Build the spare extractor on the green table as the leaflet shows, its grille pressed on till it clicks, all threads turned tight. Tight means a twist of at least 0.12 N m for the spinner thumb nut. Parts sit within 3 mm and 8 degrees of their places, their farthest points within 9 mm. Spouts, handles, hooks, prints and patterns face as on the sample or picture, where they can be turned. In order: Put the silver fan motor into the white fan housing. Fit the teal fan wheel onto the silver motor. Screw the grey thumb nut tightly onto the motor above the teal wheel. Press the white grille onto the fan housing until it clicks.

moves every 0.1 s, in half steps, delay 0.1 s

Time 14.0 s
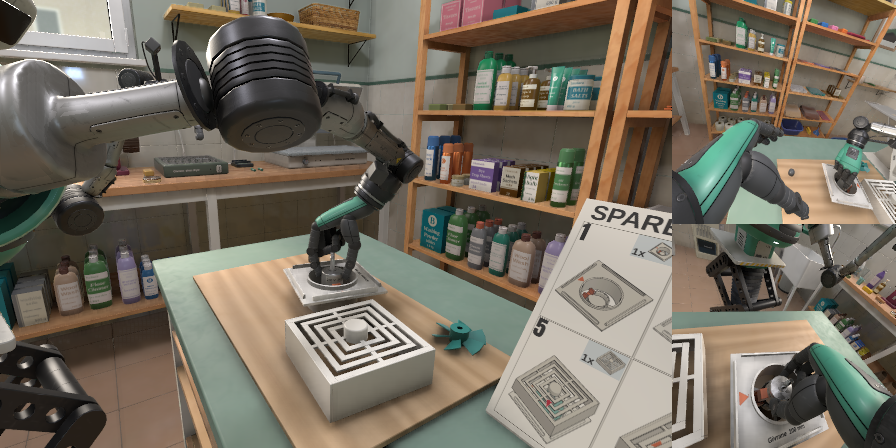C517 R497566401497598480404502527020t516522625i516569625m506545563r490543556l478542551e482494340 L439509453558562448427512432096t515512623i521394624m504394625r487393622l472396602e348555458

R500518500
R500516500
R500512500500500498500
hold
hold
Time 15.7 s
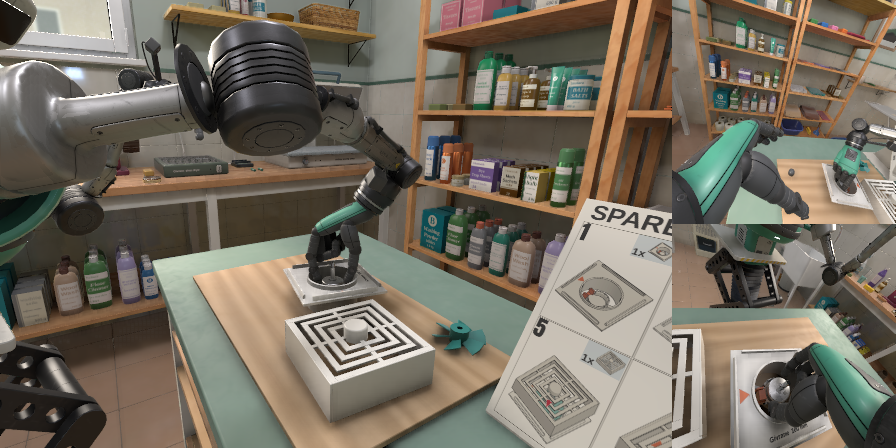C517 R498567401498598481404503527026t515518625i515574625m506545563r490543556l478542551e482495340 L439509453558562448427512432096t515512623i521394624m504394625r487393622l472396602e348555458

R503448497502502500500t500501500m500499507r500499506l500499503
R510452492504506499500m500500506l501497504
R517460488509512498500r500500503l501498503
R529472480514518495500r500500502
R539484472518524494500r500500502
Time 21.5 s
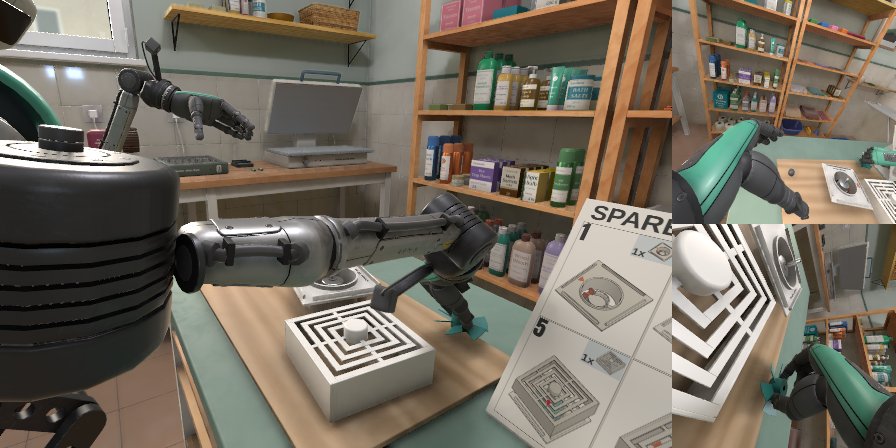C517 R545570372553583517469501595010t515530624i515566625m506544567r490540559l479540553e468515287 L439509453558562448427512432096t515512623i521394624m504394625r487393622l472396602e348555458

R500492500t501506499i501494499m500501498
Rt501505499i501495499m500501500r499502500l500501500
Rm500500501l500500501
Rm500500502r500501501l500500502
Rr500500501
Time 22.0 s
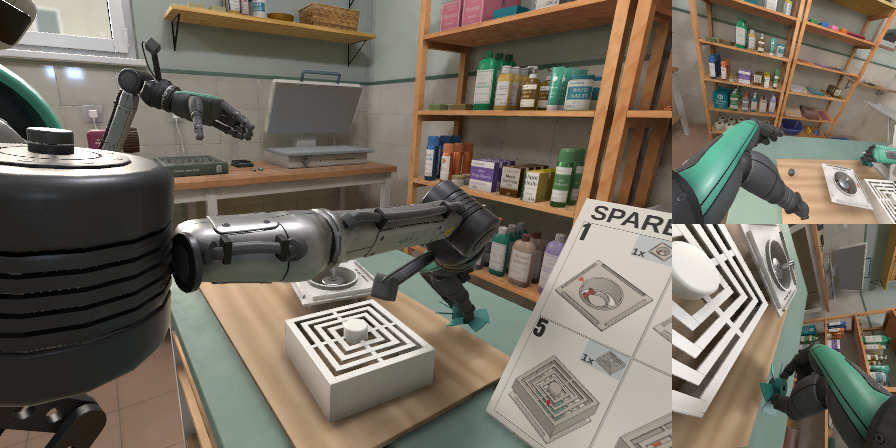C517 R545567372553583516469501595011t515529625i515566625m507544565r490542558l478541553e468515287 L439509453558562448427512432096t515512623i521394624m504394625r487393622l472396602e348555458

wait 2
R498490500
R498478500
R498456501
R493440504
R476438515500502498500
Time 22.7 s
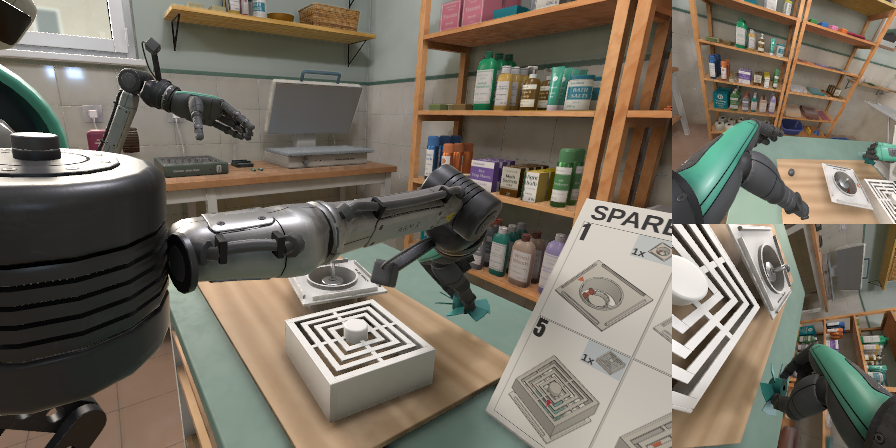C517 R545561372553583516469501595011t515529625i515566625m507544566r490542559l478541554e467516286 L440509453558562448427512432096t515512623i521394624m504394625r487393622l472396602e348555458

R455452524500504498500
R431472539502506500500
R415488548502506500500
R407496556502506500500e488510489
R404498557502506499500e494498492
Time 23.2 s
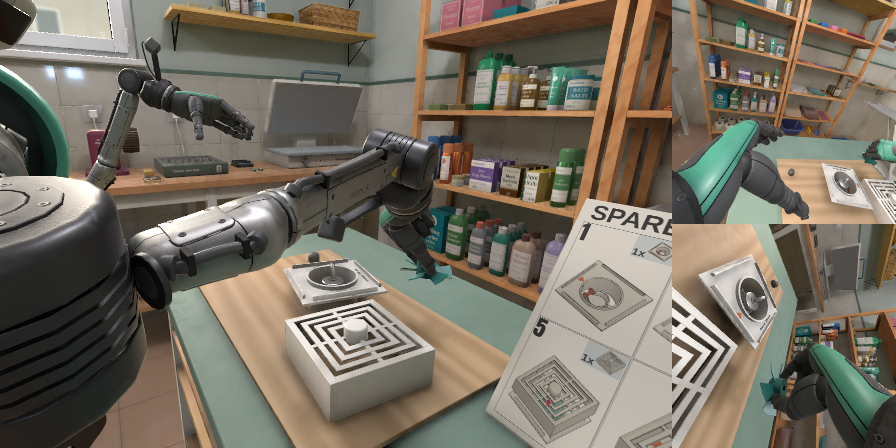C517 R529553381554583515473500596011t515529625i515566625m507544566r490542559l478541554e464520284 L439509453558562448427512433096t515512623i521394624m504394625r487393622l472396602e348555458

R402498557502506499500
R403502555500506500500
R407500554502506500500m500500501
R414502551502506500500
R431504541502504500500
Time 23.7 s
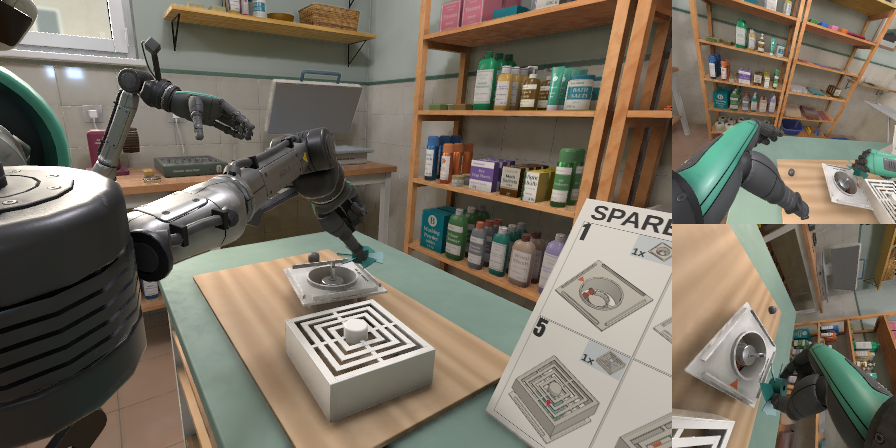C517 R505553395556582513479499598011t515529625i515566625m507544566r490542559l478541554e465518284 L439509453558562448427512433096t515512623i521394624m504394625r487393622l472396602e349555458

R452506530502504500500
R474508514
R488506505
R496504501
hold
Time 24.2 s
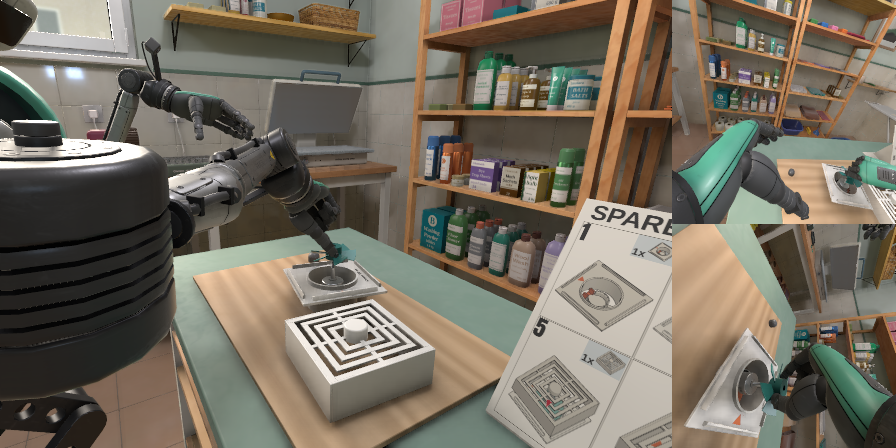C517 R496555400556582512481499598011t515529625i515566625m507544567r490542559l478541554e468515287 L439509453558562448427512432096t515512623i521394624m504394625r487393622l472396602e349555458

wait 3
R500500500
R500504500
R500506498
R500510498
R500512500
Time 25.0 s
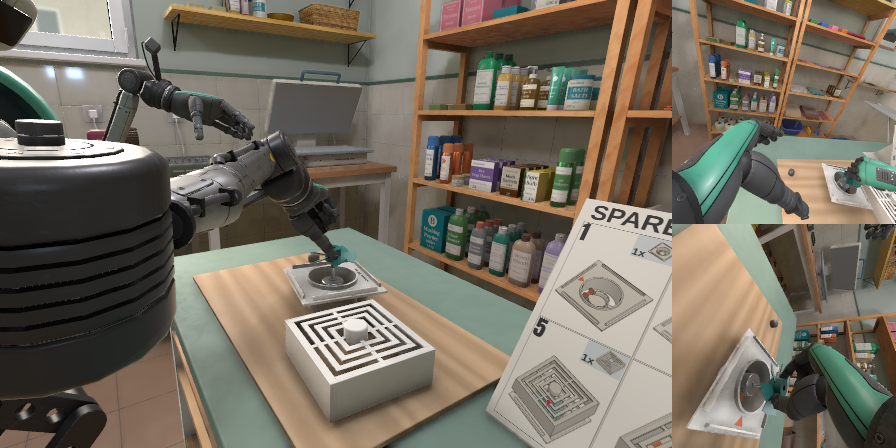C517 R496556400556582512481499598011t515529625i515566625m507544567r490542559l478541554e468515287 L439509453558562448427512432096t515512623i521394624m504394625r487393622l472396602e348555458

R500514500
R500518500
R500522500
R498524500
R500524500
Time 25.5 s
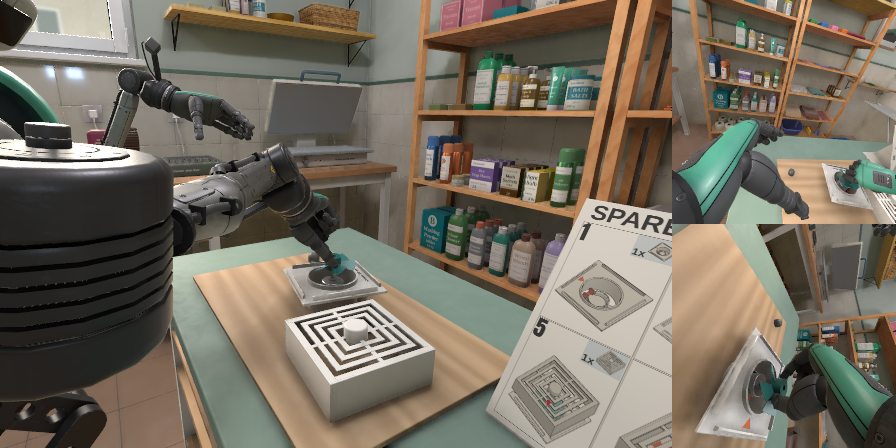C517 R496560400556582512481498598011t515529625i515566625m507544567r490542559l478541554e468515287 L439509453558562448427512432096t515512623i521394624m504394625r487393622l472396602e348555458

R500520500
R500512500
R500506500
hold
hold
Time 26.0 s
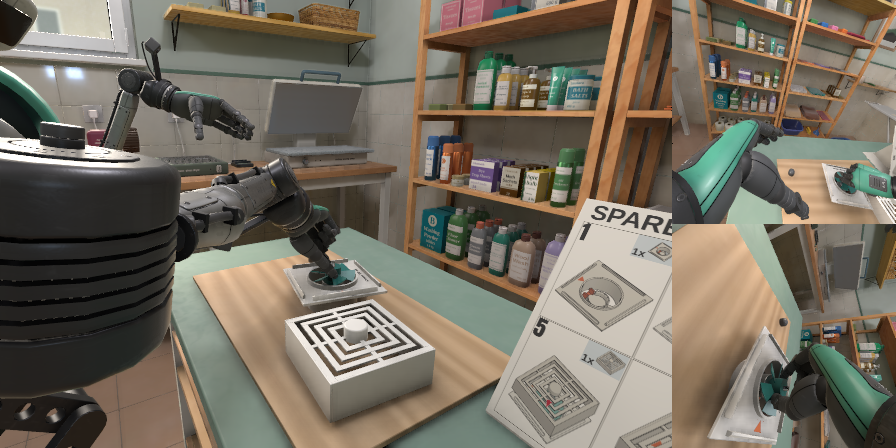C517 R496564400556582512481499598011t515529625i515566625m507544567r490542559l478541554e468515287 L439509453558562448427512432096t515512623i521394624m504394625r487393622l472396602e349555458

Rt500504499i500496499
R500498500t500501500i500498500
Rt500499500i500501500
Rt500499500i500501500
R500498498t500498500i500502500
R500496498t500498500i500503500
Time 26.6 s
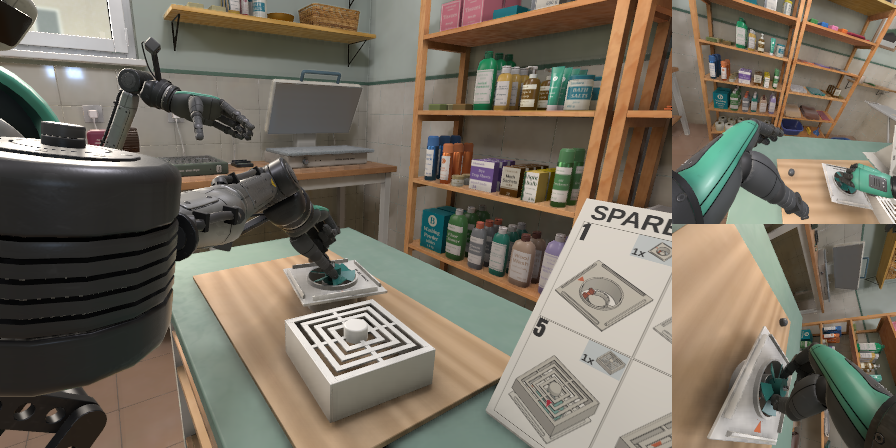C517 R496564400556582512481499598013t515528625i515568626m507544567r490542559l478541554e468515287 L439509453558562448427512432096t515512623i521394624m504394625r487393622l472396602e348555458

R500494500t500493500i500505500m500500501r500500501l500500501
R498490500t500493500i500505500m500499504r500500502l501498503
R498482500i500503500m500499505l501499504
R500476500m500500505r500500502l501499504
R500474500r500500502l500499502
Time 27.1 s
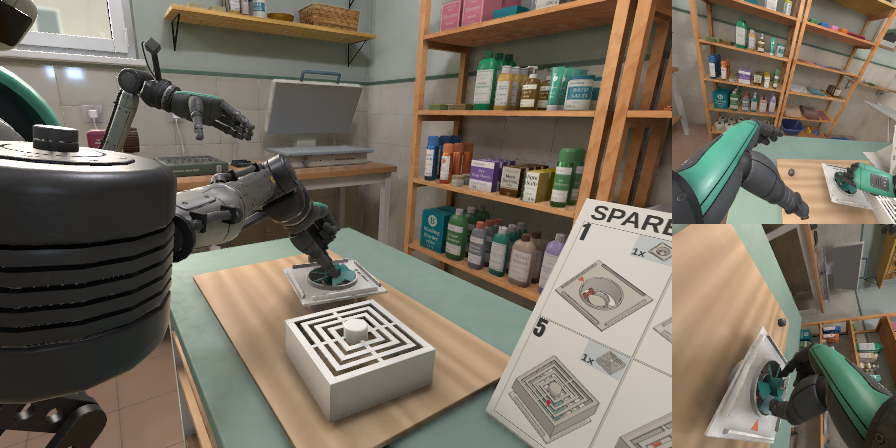C517 R496562400556582512481499598023t515520625i515574626m507543570r490542561l479540556e468515287 L439509453558562448427512432096t515512623i521394624m504394625r487393622l472396602e349555458

R500474500m500500502r500500502l500500502
R500480500r500500502l500500501
R500486500r500500502
R500494500
Rr500499501
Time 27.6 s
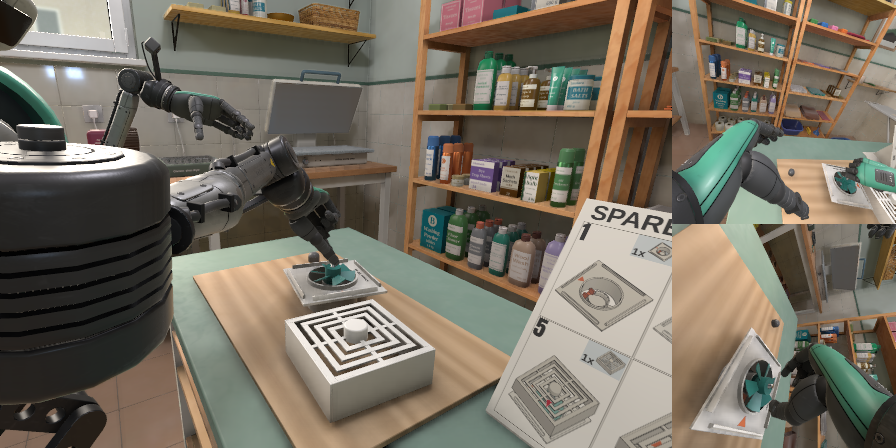C517 R496557400556582512481498598024t515520625i515574626m507543574r490541564l478539559e468515287 L439509453558562448427512432096t515512623i521394624m504394625r487393622l472396602e348555458

Rr500499501
Rr500499501
hold
Rt500497500i500505501m499500505r500500501
Rt500487501i503515502m499505523
Rt500476500i504524500m498528543
Rt500474498i506523498m498552542
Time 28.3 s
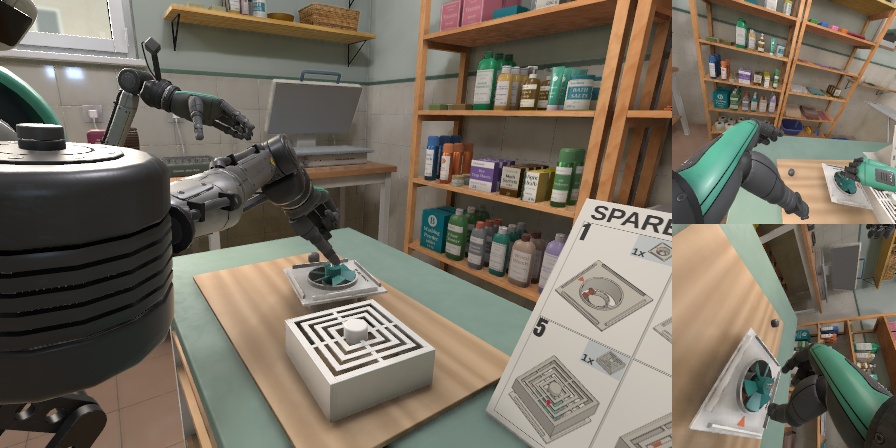C517 R496557400556582512481498598039t515511626i517585628m506545591r490540566l478539559e468515287 L439509453558562448427512432096t515512623i521394624m504394625r487393622l472396602e348555458

Rt500481497i506516497m499553524
Rm503535506
Rm502515500
hold
R500498500t500502501i500497501m501496500
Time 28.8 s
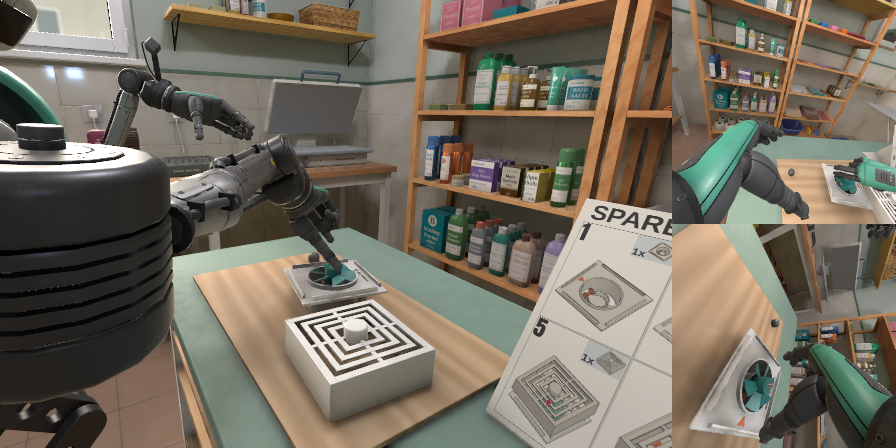C517 R496557400556582512481499598096t515488623i523605625m506605625r490540566l478539559e468515287 L439509453558562448427512432096t515512623i521394624m504394625r487393622l472396602e348555458

R499492504500498500500t500508501i500491501m501490500
R497482512499496504500t500512501i500488500m500488500
R493472529498494510500t500513501i500490499m500488500
R493468546496492516500i500491499m500488500
R490476568495488521500i500488500m500488500
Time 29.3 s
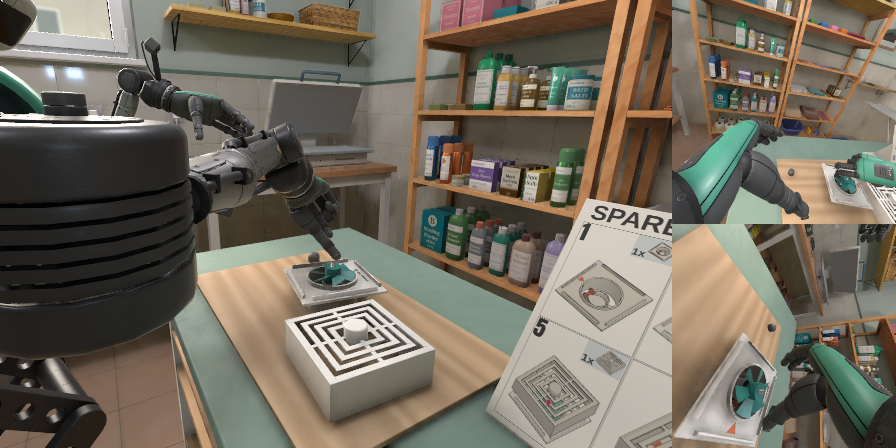C517 R495553404552584513478499598073t515502627i523591625m506590625r490540566l479539559e470512289 L439509453558562448427512432096t515512623i521394624m504394625r487393622l472396602e349555458

R487486581492484527500t500503498i500487500m500488500e541418588
R485498591491482531500t500508499i500489500m500494500e537424605
R485504597490482533500t500511500i500495500m500495500e531442618
R485508599488482532500t500512500i500497500m500496500
R485510599488482532500t500502500m500497500e516474631
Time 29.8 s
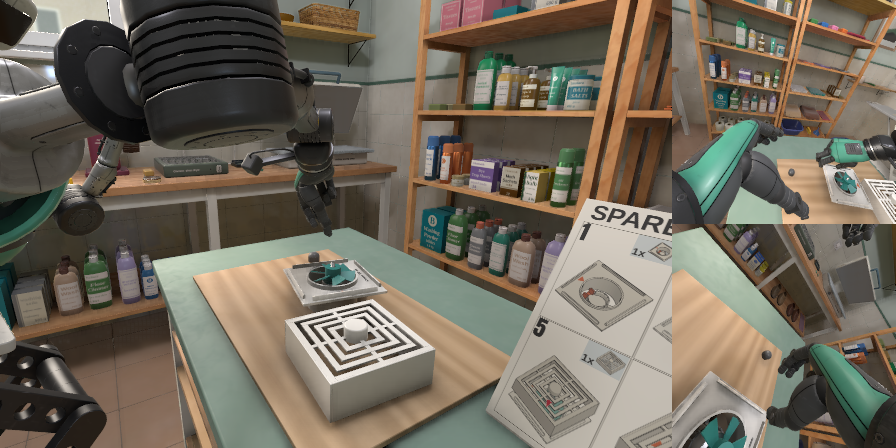C517 R491551425528595510465500594048t515513624i523575625m506576625r490540566l479539559e479493313 L440509453558562448427512432096t515512623i521394624m504394625r487393622l472396602e348555458

R484518593487482530500t500505500i500496500m500495499r500500498l500500498
R486524585488484526500t500503500i501500500m500499500r500499500l500500501
R488540569491488520500i500499500m500499500r500500501l500500501
R492552552494492515500i500502500m500502500r500500501
R495558532495494511500e495528556
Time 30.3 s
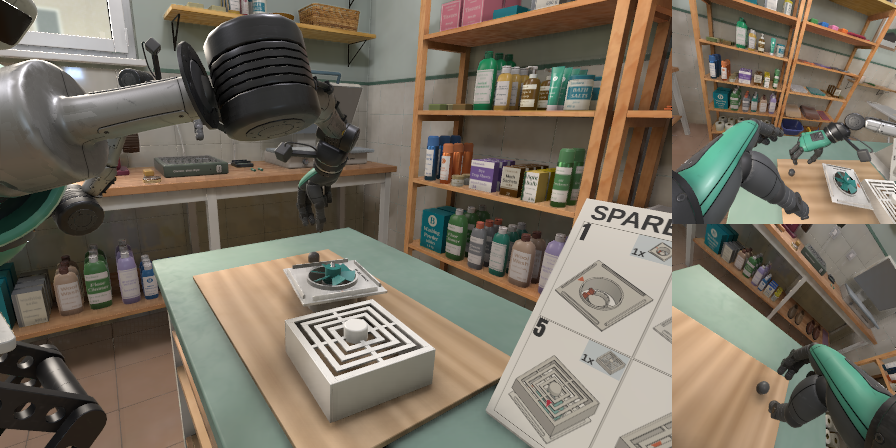C517 R486559447505600502452501588039t515519624i524573625m506573625r490540566l478539560e481493344 L439509454558562448427512432096t515512623i521394624m504394625r487393622l472396602e348555458

R497554520496496507500e492514543
R499540512e493504529
R500522508e494498515
R500510502e498498510
Re499498504
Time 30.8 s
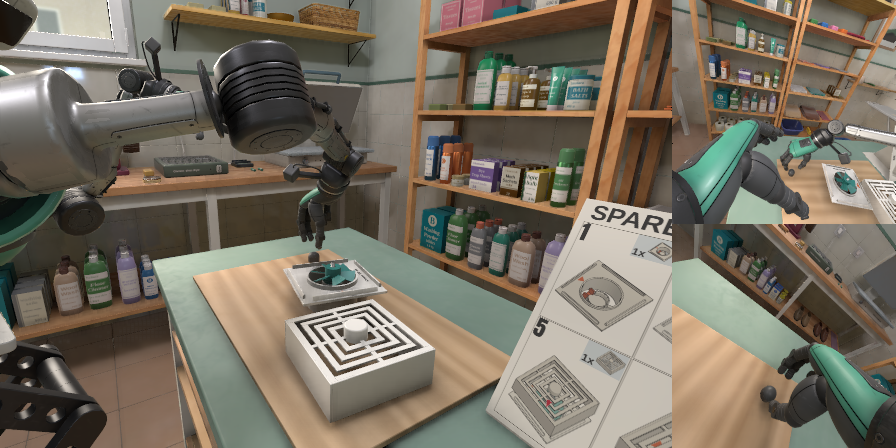C517 R486569451500600499450501587041t515519624i524574625m506574625r490540566l478539560e480497354 L439509454558562448427512432096t515512623i521394624m504394625r487393622l472396602e348555458

hold
hold
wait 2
R500504498
R500512498
R500522498500500502500e496498507
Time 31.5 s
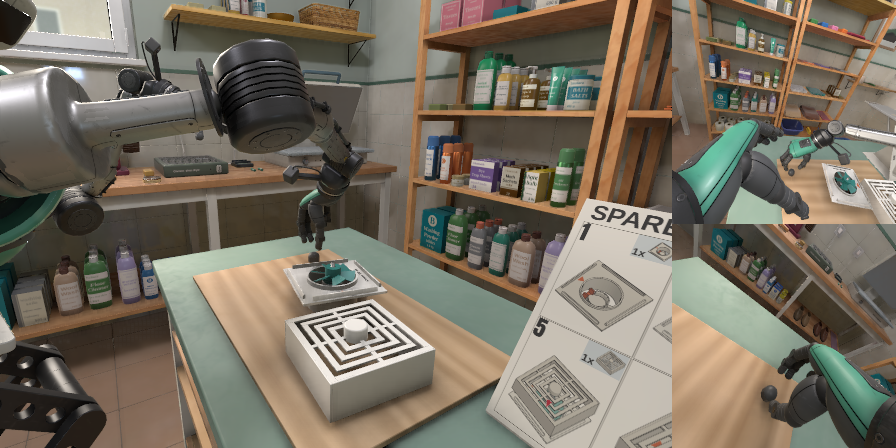C517 R486570451500600500450501587041t515519624i524574625m506574625r490540566l478539560e479496354 L439509453558562448427512432096t515512623i521394624m504394625r487393622l472396602e348555458

R500528498e495498511
R500528498e496498509
R499528498e497502512
R499520498e498500510
R500508500502500500500e499500504
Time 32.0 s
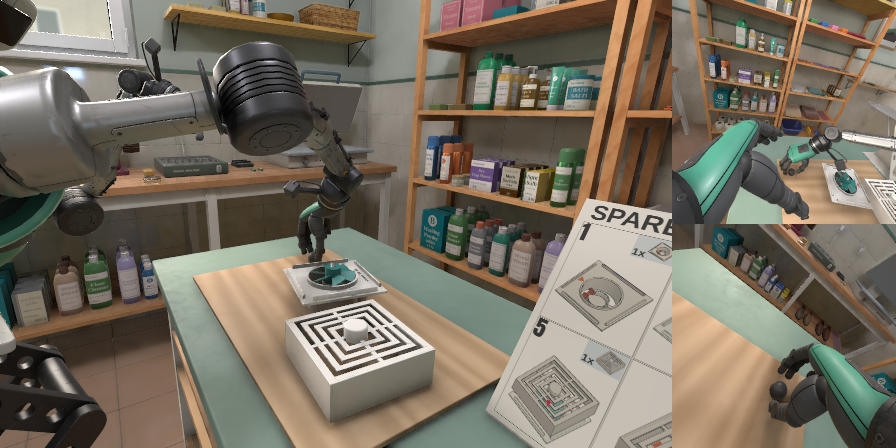C517 R486577450500600499450501587041t515519624i524574625m506574625r490540566l478539560e479497357 L439509454558562448427511432096t515512623i521394624m504394625r487393622l472396602e348555458

hold
R500500498
hold
Rt500505500i500496500m500496500
hold
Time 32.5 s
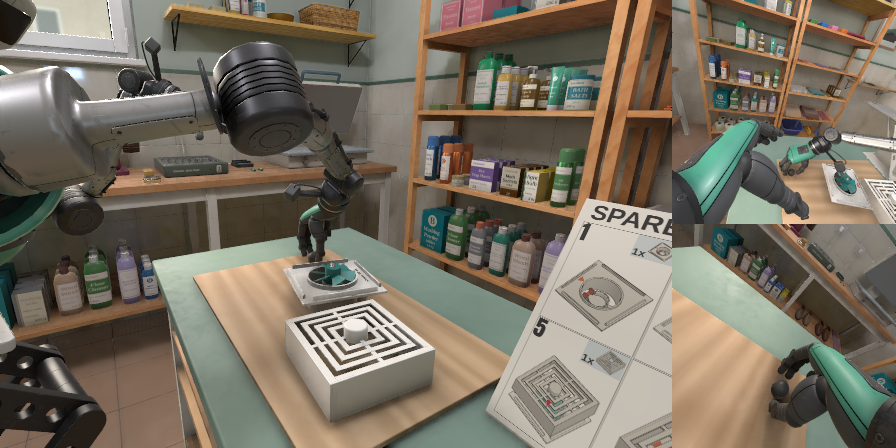C517 R486578450499600500450500587040t515519624i523574625m506574625r490540566l478539560e479497357 L439509453558562448427512432096t515512623i521394624m504394625r487393622l472396602e348555458

Rt500505500i500496500m500496500
Rt500504500i500496500m500496500
Rt500504500i500496500m500496500
Rt500504500i500496500m500496500
Rt500504500i500496500m500496500
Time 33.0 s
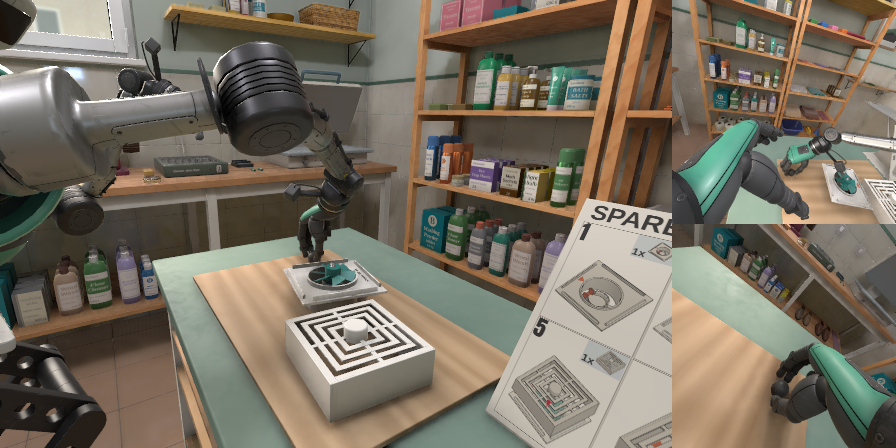C517 R486578450499600500450500587026t515526624i523567625m506567625r490540566l478539560e479497357 L439509453558562448427512432096t515512623i521394624m504394625r487393622l472396602e348555458

Rt500505500i500496500m500496500
Rt500499500i500496500m500501500
Rt500499500i500496500m500501500
Ri500495500
Rt500503499i500499500m500499500
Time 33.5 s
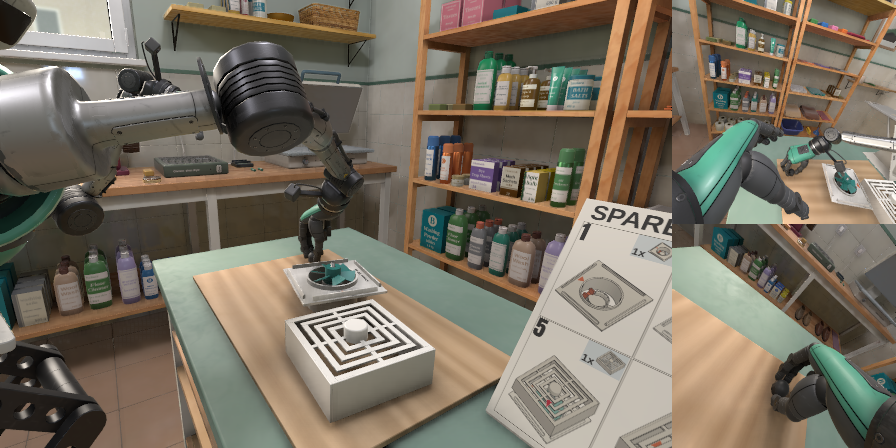C517 R486577450499600500450500587022t515527625i524562626m506566625r490540566l478539560e479497357 L439509453558562448427512432096t515512623i521394624m504394625r487393622l472396602e348555458

Rt500508498i500499499m500497499r500500499l501500499
Rt501509498i499499499r500500497l501500497
R498496500i499497499m500497499
R500488502t501508499i499495499m500496499r500500497l501500497
R500476502t500509498r500500497e503500495
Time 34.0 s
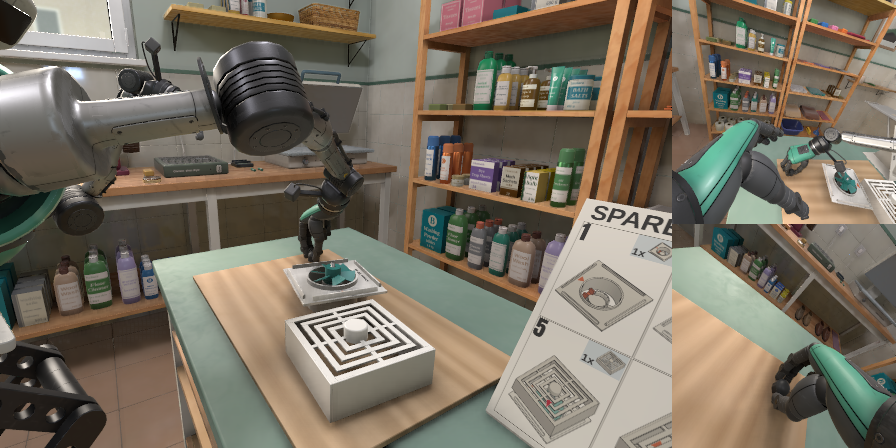C517 R486577450499600500450500587019t515530624i523562625m506565625r490540563l479539557e479497357 L439509453558562448427512432096t515512623i521394624m504394625r487393622l472396602e348555458

R500464500i499495498m500496498r500500497l500500498e505498489
R500462498t501510497i499494498m500494498r500500497l500500498e504494484
R500466500r500500497l500500498e501492494
R500482500e501500494
R500490500t501511497r500501498l500501498
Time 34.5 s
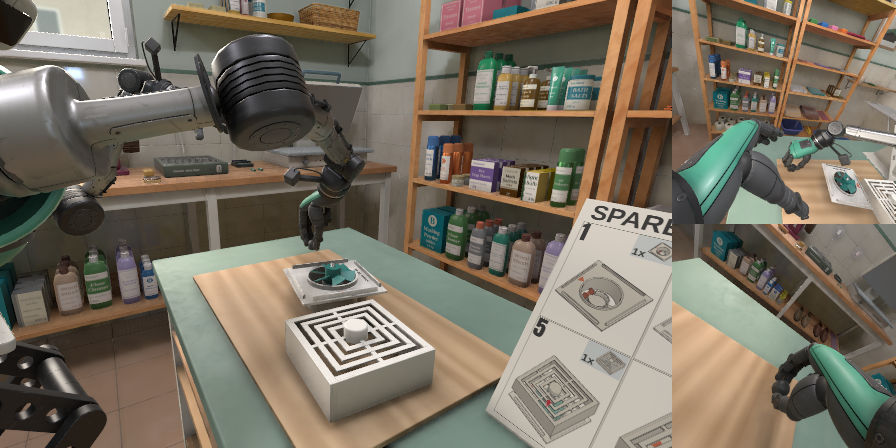C517 R486569450499600500450500587018t515530624i523561625m507564625r490540559l479539553e479495354 L439509453558562448427512433096t515512623i521394624m504394625r487393622l472396602e348555458

hold
Rt501512497i499494498
Rr499501499l500501499
Rm499494498
Rr500501499l500501499
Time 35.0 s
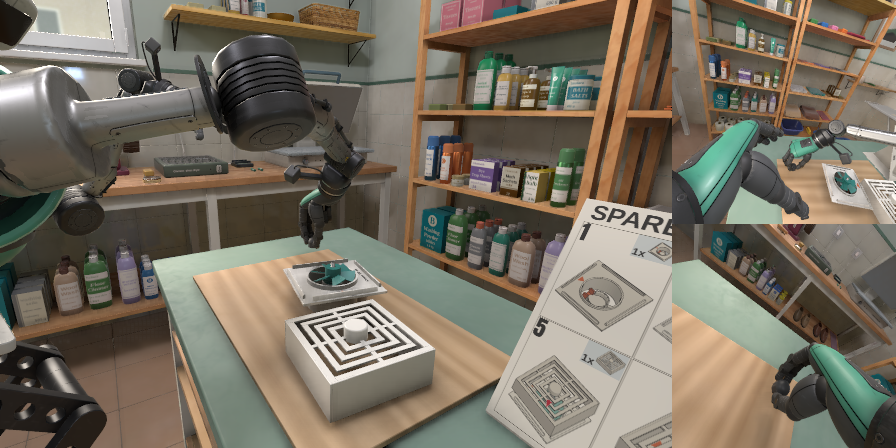C517 R486569450499600500450500587017t515530624i523561625m507564625r490541557l478541551e479496354 L439509453558562448427512432096t515512623i521394624m504394625r487393622l472396602e348555458

Rt501513497r500502499
Ri499493498
R500494500t501513496m500493498
R501486496500498500500
R502470490500496500500t501514496
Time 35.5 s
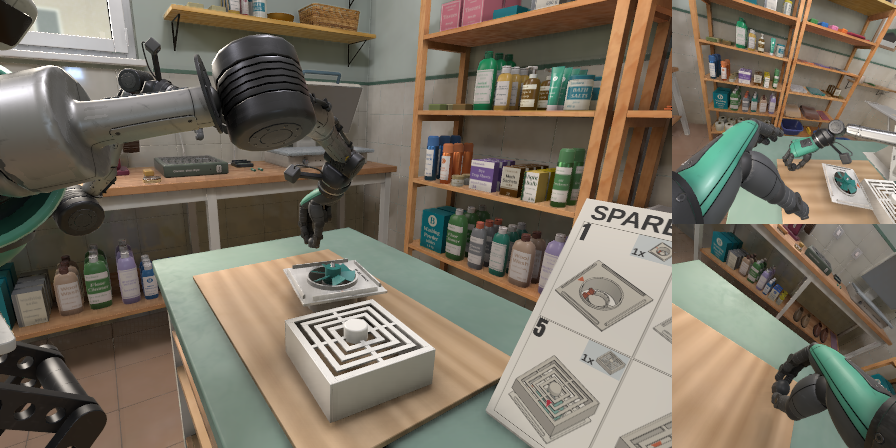C517 R486568450499600500450500587017t515530624i523561625m506564625r490543556l478542551e479495354 L439509453558562448427512432096t515512623i521394624m504394625r487393622l472396602e348555458

R505454481500492500500m500493497
R505444468500488500500
R509444455500482500500
R512458439498476500500
R518476424498470500500
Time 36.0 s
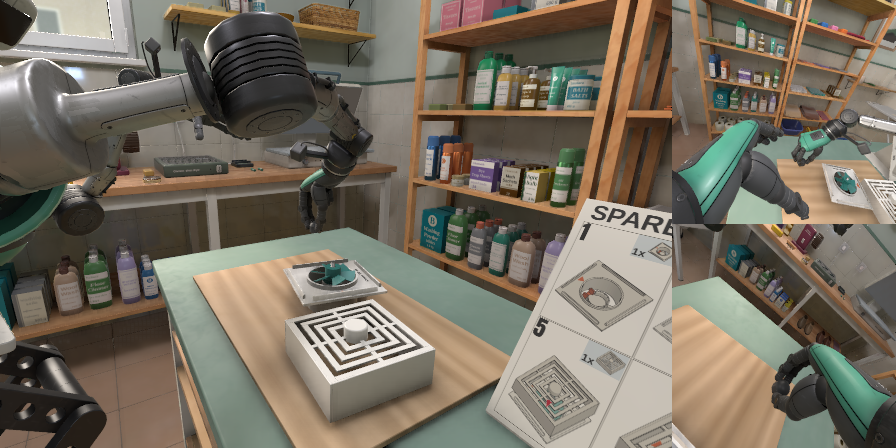C517 R487557443500600500441500581017t515530624i523560625m506564625r490543556l478542551e480492348 L439509453558562448427512433096t515512623i521394624m504394625r487393622l472396602e348555458

R521490412500466500500
R522498407500464500500
R523500405498462500500
R523500405498462500500
R522500409498464500500
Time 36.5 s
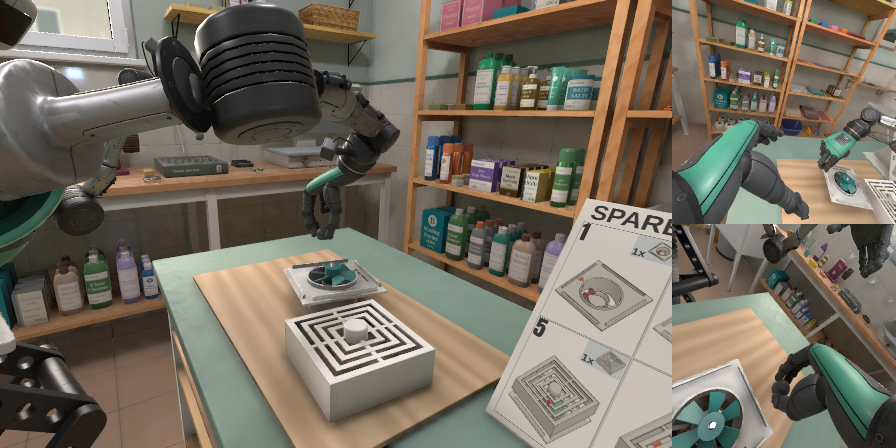C517 R493554420500600500420500559017t515530624i523560625m506564625r490543556l478542551e482493334 L440509453558562448427512433096t515512623i521394624m504394625r487393622l472396602e348555458

R521502412498466501500
R516506424498470501500
R513510444498478500500
R508510465498486500500
R504506482500492500500
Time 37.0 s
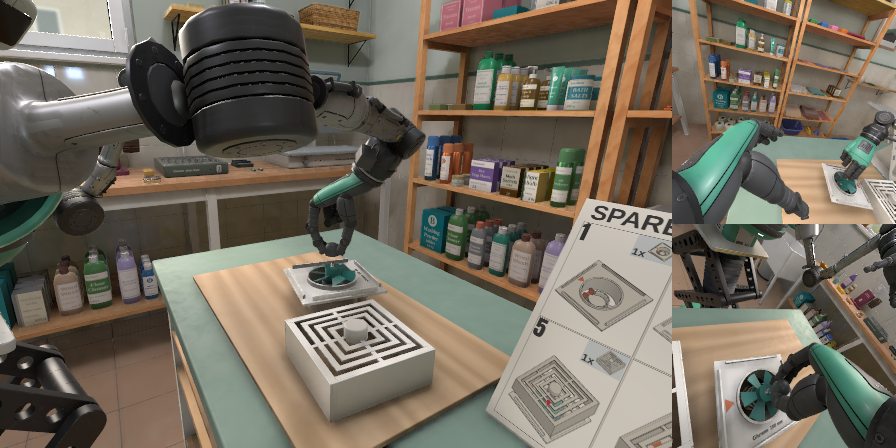C517 R497556402500600500407500538017t515530624i523560625m506564625r490543556l478542551e482495325 L439509453558562448427512433096t515512623i521394624m504394625r487393622l472396602e348555458

R502504492
hold
R500500500498500500500
hold
hold
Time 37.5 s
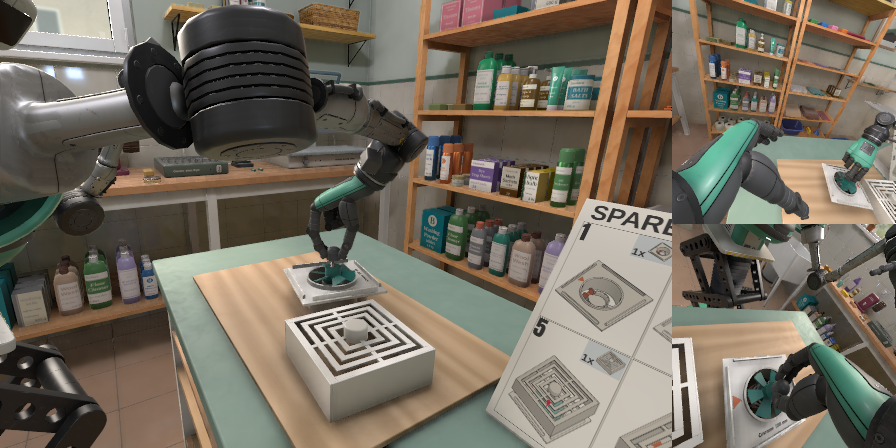C517 R498556400500600500407500536017t515530624i523560625m506564625r490543556l478542551e482496324 L439509453558562448427512432096t515512623i521394624m504394625r487393622l472396602e348555458

hold
R499500498t500514496
R499502498
R499506498
R499510498502500500500
R499510498
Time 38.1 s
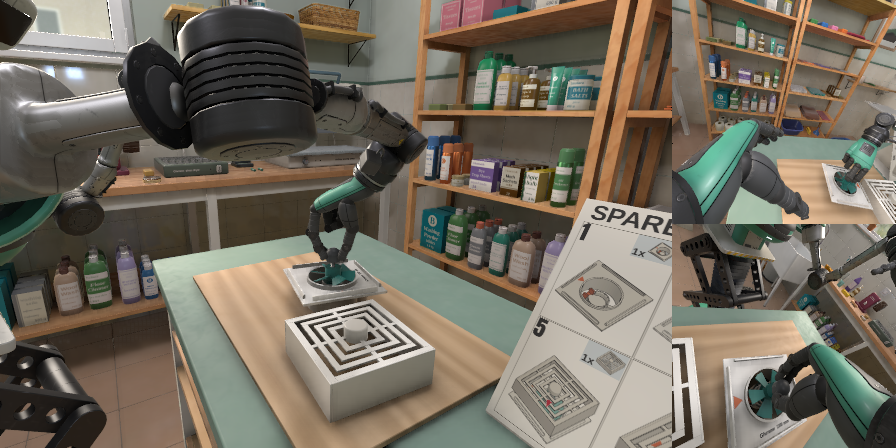C517 R498557400500600500407500536017t515530624i523560625m506564625r490543556l478542551e482496324 L439509453558562448427512432096t515512623i521394624m504394625r487393622l472396602e348555458

R500510498e498492501
R500508500e500490508
R500506500e500490508
hold
hold
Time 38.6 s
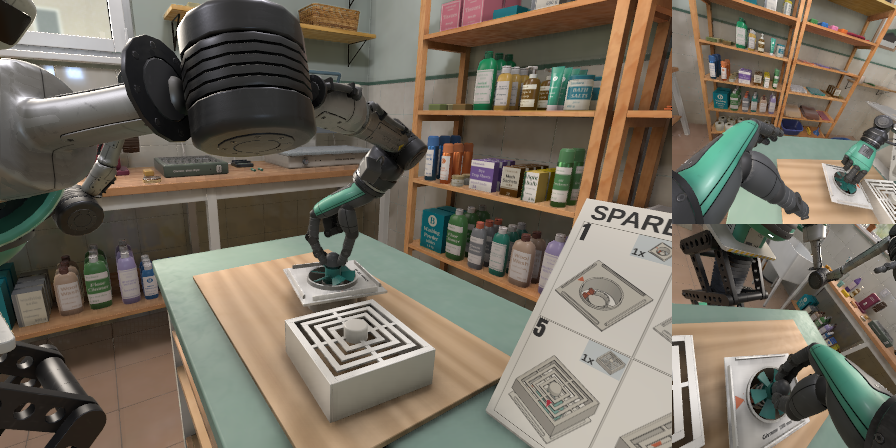C517 R498559400500600500407500536017t515530624i523560625m506564625r490543556l478542551e482495324 L439509453558562448427512432096t515512623i521394624m504394625r487393622l472396602e348555458

hold
R500502500500522500500
R498502501500550500500
R498504500500580500500
R498504500500600500500
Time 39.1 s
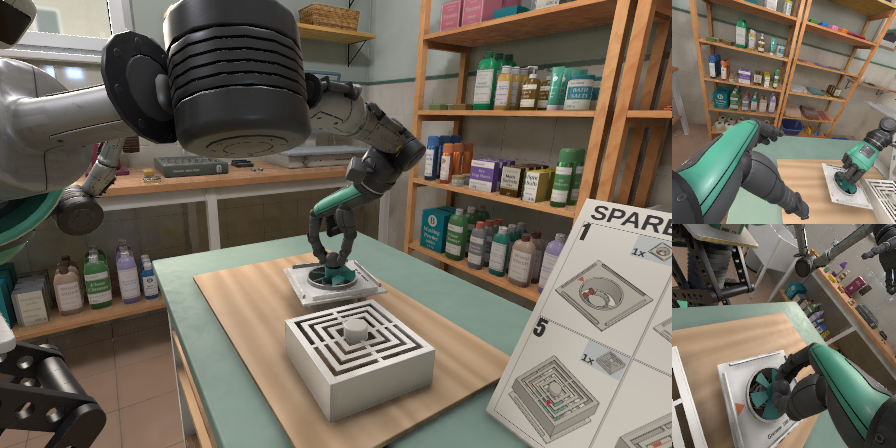C517 R497559400500600500417500555017t515530624i523560625m506564625r490543556l478542551e481495320 L439509454558562448427512433096t515512623i521394624m504394625r487393622l472396602e348555458

R498504500500610500500
R498504501500608502500
R498504501500602502500
R498504501500598500500
R498504501500594500500
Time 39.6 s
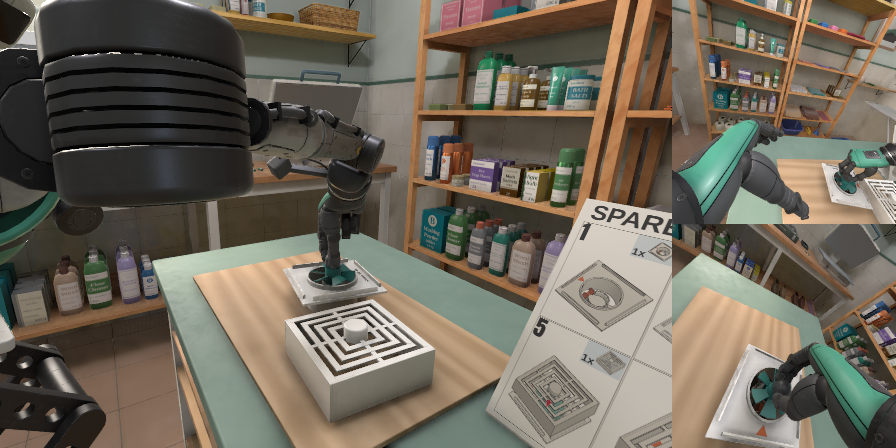C517 R497559400500600499492501600017t514531624i523560625m506564625r490543556l478542551e475500299 L439509453558562448427512432096t515512623i521394624m504394625r487393622l472396602e348555458

R500504502502594500500
R500504502502594500500e501502502
R500504502500596500500
R500504502498598500500
R501504502498604500500e524432573
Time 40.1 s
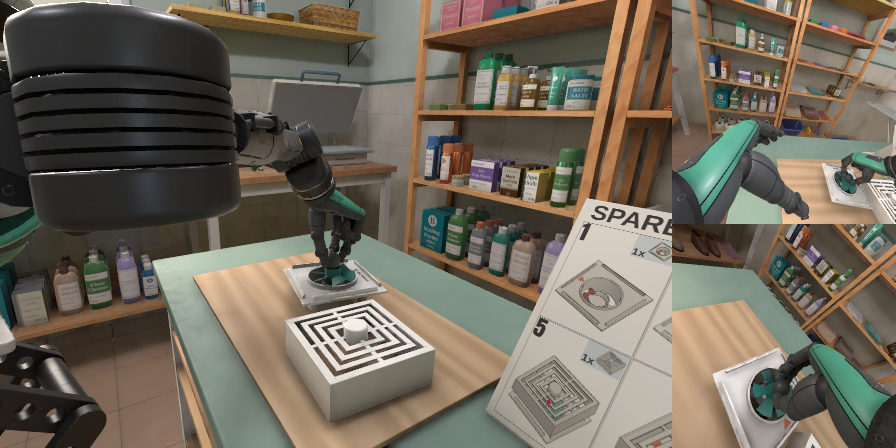C517 R497559401499600500568500574017t514531624i523560625m506564625r490543556l478542551e474502297 L439509453558562448427512432096t515512623i521394624m504394625r487393622l472396602e348555458

R501504502500612500500t503514496
R502504500500616500500
R502504500498616500500
R500504500498616501500
R500504498500616502500e502482612
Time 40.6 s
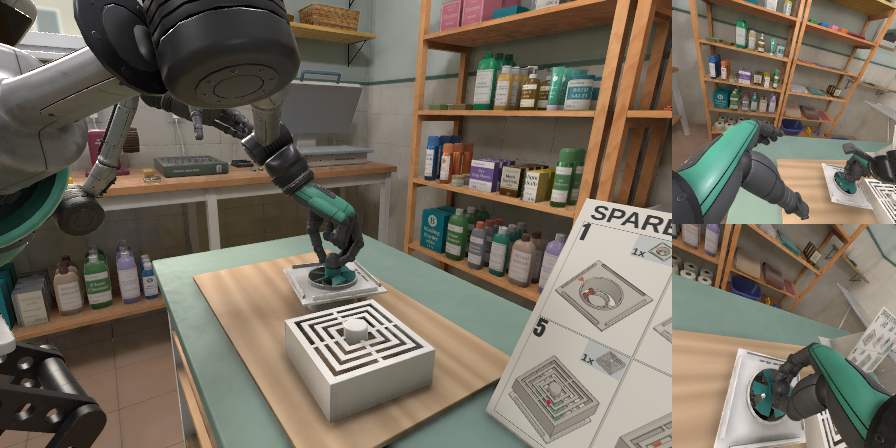C517 R498559401500600501599500486017t515530624i523560625m506564625r490543556l478542551e479485320 L439509453558562448427512432096t515512623i521394624m504394625r487393622l472396602e349555458

R500504498500618502500
R500504498498618501500
R500504498498604501500
R499504498498582501500
R498504500500554502500
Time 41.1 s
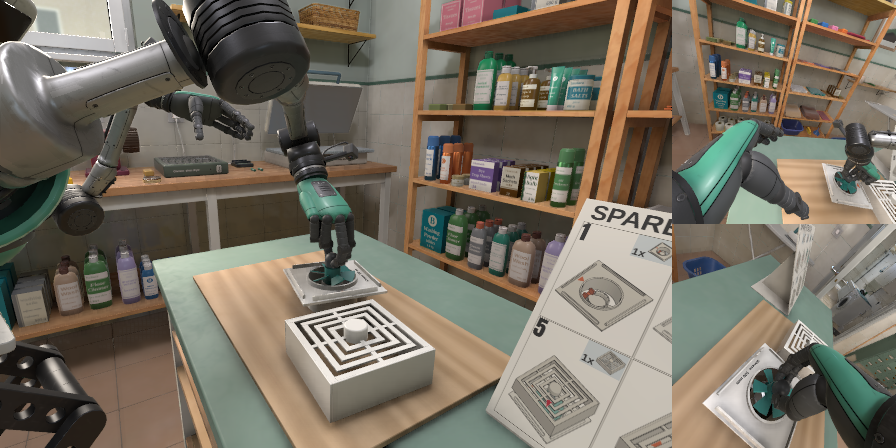C517 R498559401500600500545500411017t515530624i523560625m506564625r490543556l478542551e478483344 L439509454558562448427512432096t515512623i521394624m504394625r487393622l472396602e348555458

R498504500500526500500
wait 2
R498502500t501511497i499495498m500495498
R498500500t500503499i500498499m500498499
R499500498t500499500i500501500m500501500
R497500497500496502500t500499500i500501500m500501500
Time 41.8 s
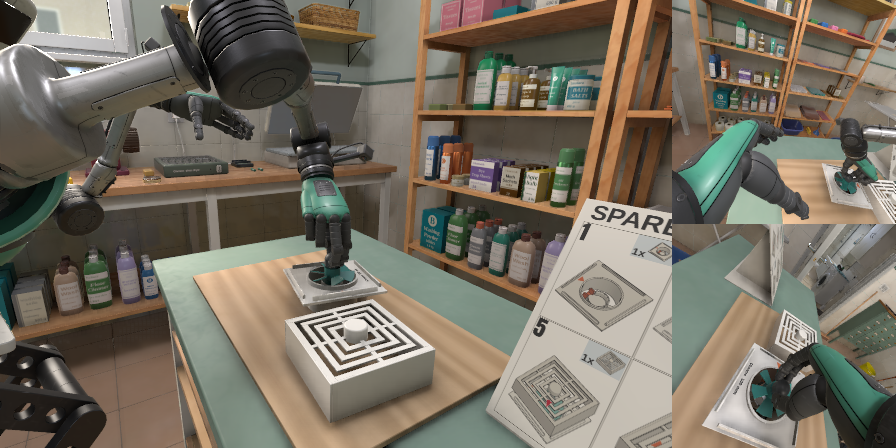C517 R498559401500600500529500404017t515530624i524560625m506564624r490543556l478542551e478484347 L439509453558562448427512432096t515512623i521394624m504394625r487393622l472396602e348555458

R497498497500478500500t500499500i500502500m500502500
R499498498500456500500t500498500i500502500m500502500
R500500500500426500500t500494500i500508500m500506500r500499501l500499501
R500500502502402500500r500498504
R500500502502390499500i500506501m500503501l501498505
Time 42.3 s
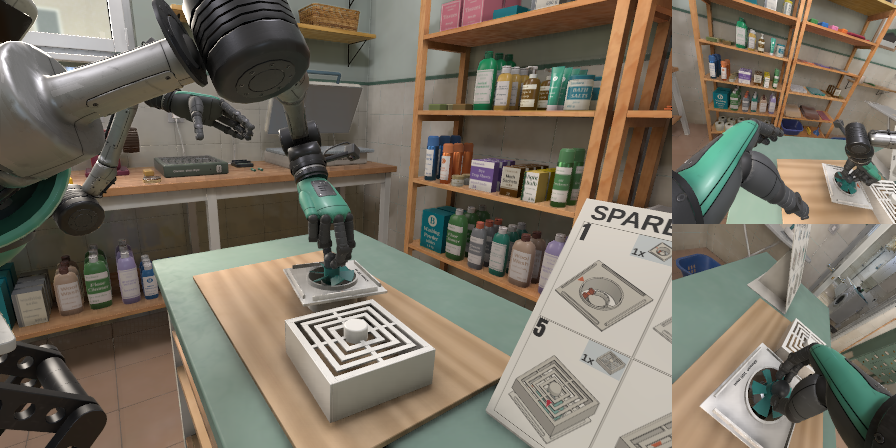C517 R498559400500600500556500417026t516526624i524565625m506568625r490542556l478541551e478482343 L439509454558562448427512432096t515512623i521394624m504394625r487393622l472396602e348555458

R500498502500390498500r500499507l501499504
R498498501500390498500i500501500
R498498501500390500500r500500504l500500502e500540387
R498500500500388500500r500500502
R500500500500390498500l500500502
